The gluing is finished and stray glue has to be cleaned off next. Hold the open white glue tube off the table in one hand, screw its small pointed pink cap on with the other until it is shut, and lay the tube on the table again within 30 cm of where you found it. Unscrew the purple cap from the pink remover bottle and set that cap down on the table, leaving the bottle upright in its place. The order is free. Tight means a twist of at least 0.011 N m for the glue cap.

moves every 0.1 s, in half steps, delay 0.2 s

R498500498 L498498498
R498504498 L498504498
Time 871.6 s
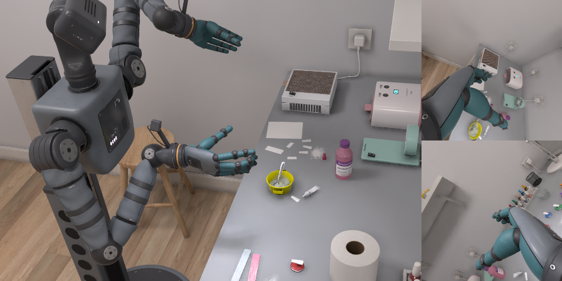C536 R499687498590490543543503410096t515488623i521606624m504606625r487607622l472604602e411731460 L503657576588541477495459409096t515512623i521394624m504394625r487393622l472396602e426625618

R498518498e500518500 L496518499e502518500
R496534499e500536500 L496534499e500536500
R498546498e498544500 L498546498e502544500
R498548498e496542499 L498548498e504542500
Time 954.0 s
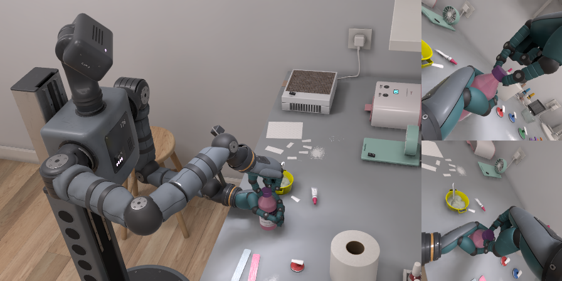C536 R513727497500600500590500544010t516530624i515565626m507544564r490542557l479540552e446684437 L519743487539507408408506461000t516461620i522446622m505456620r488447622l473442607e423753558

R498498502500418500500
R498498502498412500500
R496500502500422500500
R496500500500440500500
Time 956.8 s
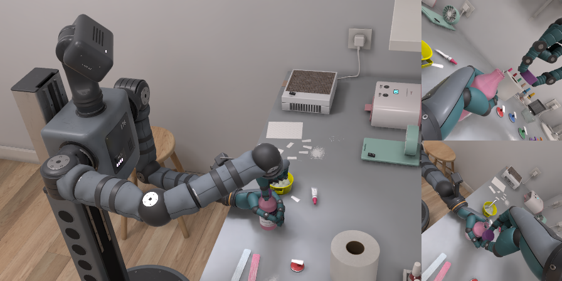C536 R513719485500600500521500598010t515530624i515565626m507545563r490543556l478541551e451686444 L519743487539507408408505461000t516461620i522446622m505456620r488447622l473442607e424754559

R497510446500528500500 L500450502
R500520468500520500500 L503444506
R503528490498510500500 L516448516
R505530505498504500500 L533460526
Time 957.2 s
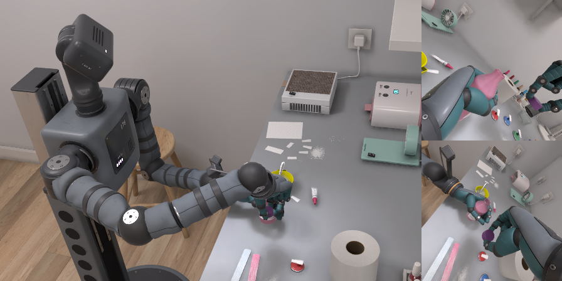C536 R513720470500600500545500589010t515530624i515565626m507545563r490543556l478541551e442687433 L519735487539507408408505461000t516461620i522446622m505456620r488447622l473442607e428754562

R506530515 L547478537
R506532517 L556492546
R506530515 L560498547
R504530514 L560498547
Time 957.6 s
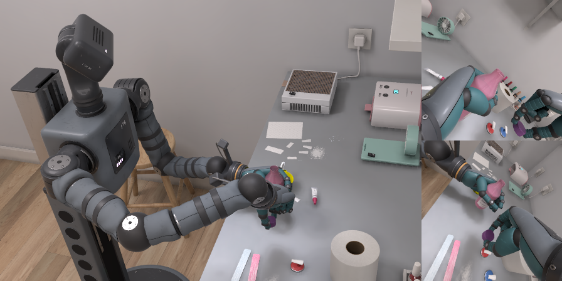C536 R514727469500600499550501587010t515530624i515565626m507545563r490543556l478541551e442690433 L526727492539507408408505461000t516461620i522446622m505456620r488447622l473442607e438752566

R504530514 L558498547e552476544
R504530516 L558498547e551472542
R506530515 L558498547e547468537
R506530513 L558498545e547466535
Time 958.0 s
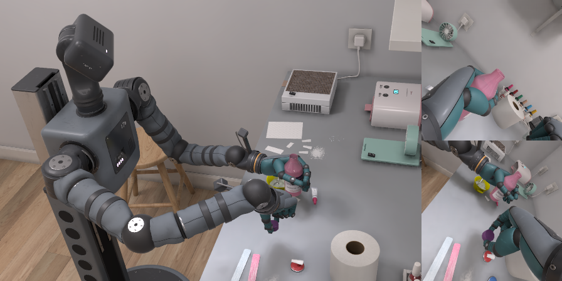C536 R516734472500600499550501587010t515530624i515565626m507545563r490543556l478541551e443693435 L540726502539507408408505462000t516461620i522446622m505456620r488447622l473442607e449748576

R504530514 L558500545
R504530514 L558500547
R503530512 L558498545
R501532512 L558498545
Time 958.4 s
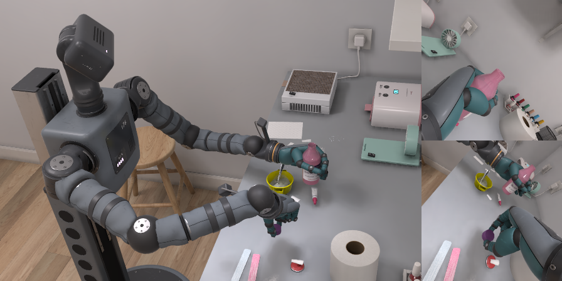C536 R518741475500600499550501587010t515530624i515565626m507545563r490543556l478541551e445697437 L553727512539507408408505462000t516461620i522446622m505456620r488447622l473442607e459741584

R501538508 L558498545
R500544504 L558498545
R498538500 L554504544
R496526499 L547514539
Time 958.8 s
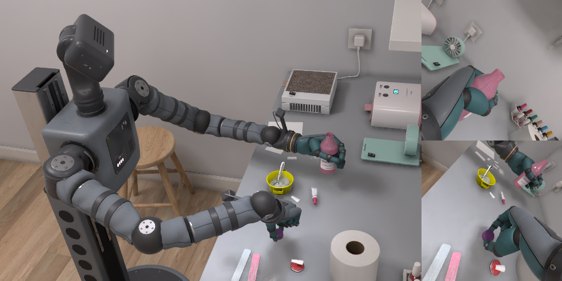C536 R519749478500600499550501587010t515530624i515565626m507545563r490543556l478541551e446700440 L567727522538507408408505462000t516461620i522446622m505456620r488447622l473442607e468730590

R496518499e503504506 L529526527
R496514500 L512536513
R496506499 L502544502
R496502499 L498544498
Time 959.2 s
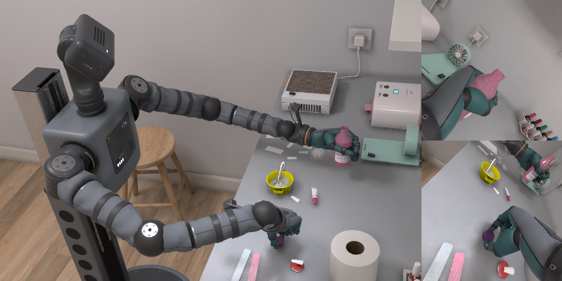C536 R519756478500600499550501587010t515530624i515565626m507545563r490543556l478541551e446703441 L578730531538507408408505462000t516461620i522446622m505456620r488447622l473442607e476720591

L496534497
L494524499
L494518499
Rt503517495 L496514499
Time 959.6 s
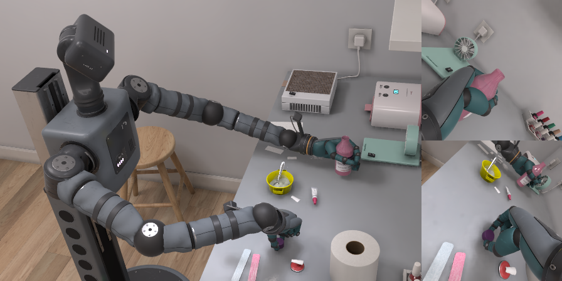C536 R519757478500600499550501587010t515530624i515565626m507545563r490543556l478541551e446703441 L579740531538507408408505462000t516461620i522446622m505456620r488447622l473442607e477722586

L496506497
hold
R496500500
hold
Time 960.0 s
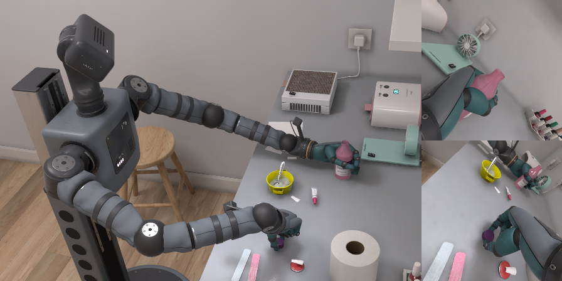C536 R519757478500600499550501587010t516529624i515565626m507545563r490543556l478541551e446704441 L579743531539507408408505462000t516461620i522446622m505456620r488447622l473442607e477723584

L496498500
hold
Rt500509498i501490498 Lt499485495i499505498l501502500
Rt499500500i500499500 Lt499500500i500501500m500501500l500500501
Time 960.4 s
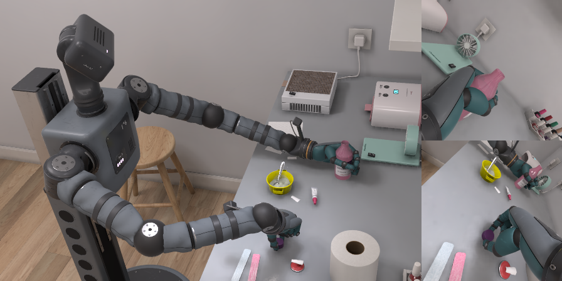C536 R519757478500600499550501587010t517529624i515565626m507545563r490543556l478541551e446704441 L579743531539507408408505462000t516461620i522446622m505456620r488447622l473442607e477723584

Rt500499500i500501500 Lt500501500i500499500m500499500r500499500l500499500
Rt500499500i500502500 Lt500500499i500499500m500497500r500498500l500499499
Rt500499500i500502500 Lt500499499i500499500m500496500r500497500l500498499
Rt500498500i500503500 Lt499499499i500498500m500496500r500496500l500498500
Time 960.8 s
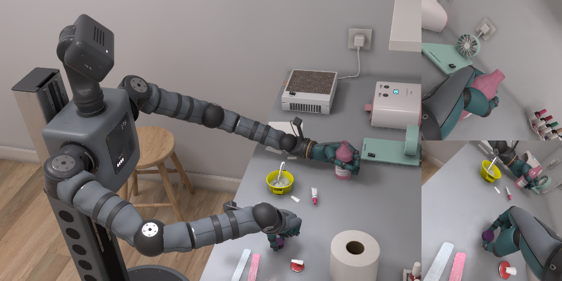C536 R519757478500600499550501587013t516527625i515566626m507545563r490543556l478541551e446704441 L579743531539507408408505462000t516465622i522444623m505456619r488446622l473441608e477723584

Rt500492499i500509499m500499504r500500503l500500502 Lt499509502i500489502m500484504r500488500l500492501
Rt499491499i500512499m500498507r500499504l500499503 Lt499519503i500478502m500478505r500482500l499484502
Rt499493500i500511499m500498507r500497504l501498506 Lt499528502i500470501m499475504r500480500l500483501
Ri500507499m500500506r500498505 Lt500523501i499478500m499477502r500479500l500480500
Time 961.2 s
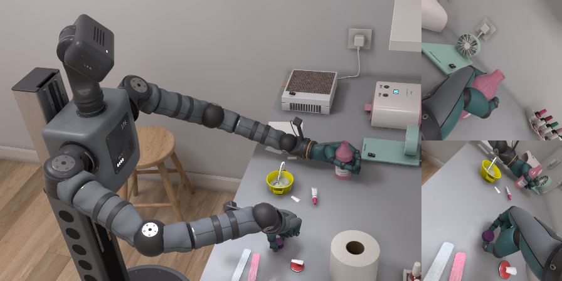C536 R519757478500600499550501587018t516524625i515570626m507544564r490543557l478541551e446704441 L579743531539507408408505462009t516467621i522439623m505448621r488440622l473437608e477723584

Ri500501500m500501504r500499505l500500503 Lt500518500i499484500m500479501r500481500l500482498
Ri500497501m500501503l500500502 Lt500511500i500491500m500482500r500484500l500486497
Ri500496501l500500502 Lt500505500i500496500m500488500
Rr500500502 Ll500497499
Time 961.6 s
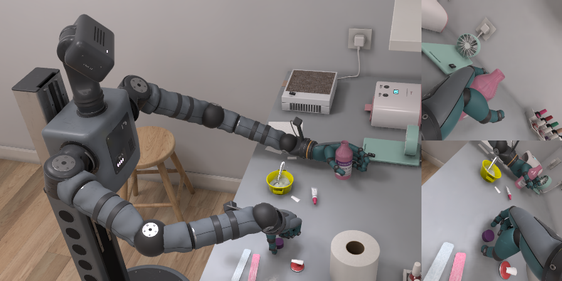C536 R519757478500600499550501587030t515517625i515581624m507543572r490540563l479539557e446704441 L579743531539507408408505462070t515497624i521408625m504416625r488413622l472411609e477723584

Ri500498500
hold
hold
hold
hold
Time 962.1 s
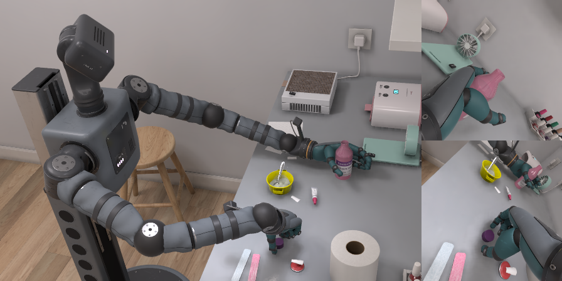C536 R519757478500600499550501587028t515517625i515576625m507544574r490540566l479539559e446704441 L579743531539507408408505462083t515502624i521404625m504405625r487404622l472404606e477723584

hold
hold
hold
L494498497
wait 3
R496480499t500496500i500504500 L488496516
R496462499502500498500 L480494533
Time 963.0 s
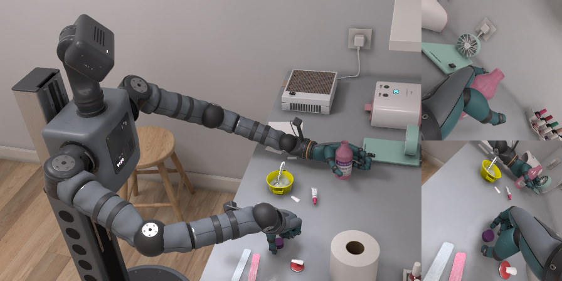C536 R519757478500600499550501587028t515517625i515576625m507544574r490540566l479539559e446704441 L579743531539507408408505462083t515502624i521404625m504405625r487404622l472404606e477723584

R490446497501500492500 L476490547
R483440494500500486500 L474488552
R474438487499500478500t500499500 L472488552
R468440484500500470500 L474484552502500502500
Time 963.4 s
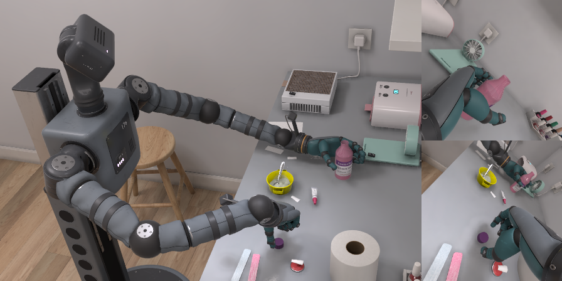C536 R518748478504600500550498587033t515514625i515580625m507544574r490540566l479539559e444701438 L575742539539507408408505461083t515502624i521404625m504405625r487404622l472404606e474723591

R464440482500500466500e439486445 L474468552509500505500
R464442484500500466500 L476454547517500510500
R468448488500500470500 L479452539520500512500
R472458489501500476500 L482452532520500512500
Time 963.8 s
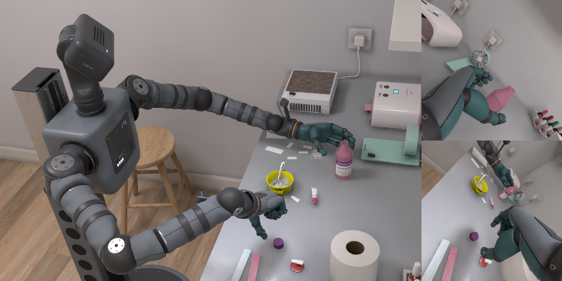C536 R512734474527596499548487587034t515513625i515580625m507544574r490540566l479539559e432698425 L570737551539513409408504462083t515502624i521404625m504405625r488404622l472404606e468719604

R476464489501500478500 L483456528520500512500
R478468489500500482500 L485462526515498510500
R483474490500500486500 L489472522511498509500
R489486495501498492500 L491488511
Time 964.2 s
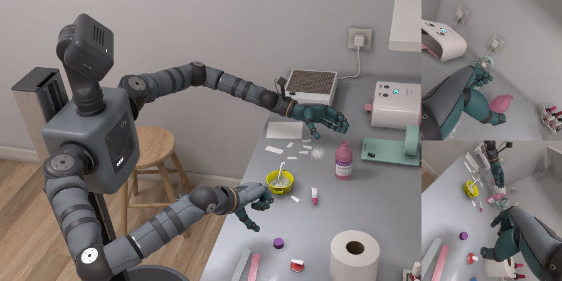C536 R507724472546589499545478586034t515513625i515580625m507544574r490540566l479539559e421696418 L567727559537530412408501461083t515502624i521404625m504405625r488404622l472404606e466702616

hold
R498500500500500500500
hold
hold
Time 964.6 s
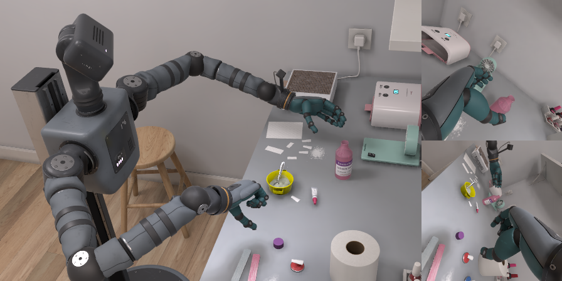C536 R506722471550587500543475587034t515513625i515580625m507544574r490540566l479539559e417696417 L566725561537534413408500461083t515502624i521404625m504405625r488404622l472404606e466694618

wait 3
R498498496
hold
R498500498
L498498498
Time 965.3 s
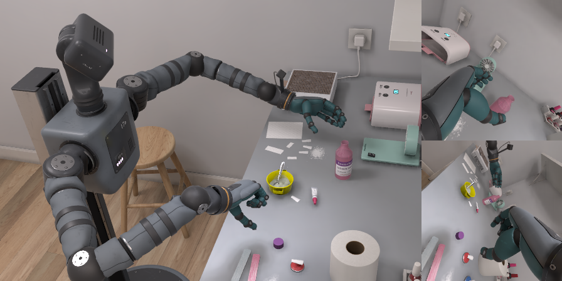C536 R506722471550587499543476587034t515513625i515580625m507544574r490540566l479539559e417696417 L566725561537534413408500461083t515502624i521404625m504405625r488404622l472404606e466694618

hold
hold
L498500498
hold
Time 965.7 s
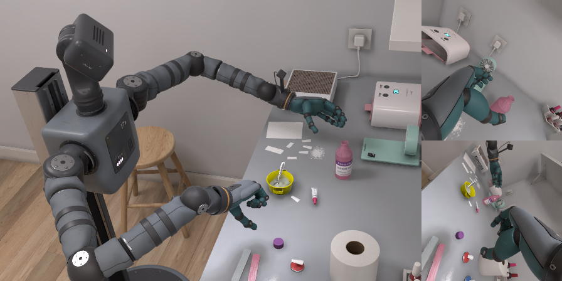C536 R506722471550587499543476587034t515513625i515580625m507544574r490540566l479539559e417696417 L566725561537534413408500461083t515502624i521404625m504405625r488404622l472404606e466694618

hold
hold
L496498499
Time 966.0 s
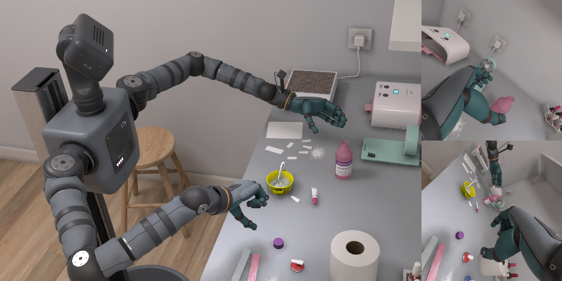C536 R506722471550587499543476587034t515513625i515580625m507544574r490540566l479539559e417696417 L566725561537534413408500461083t515502624i521404625m504405625r488404622l472404606e466694618

done
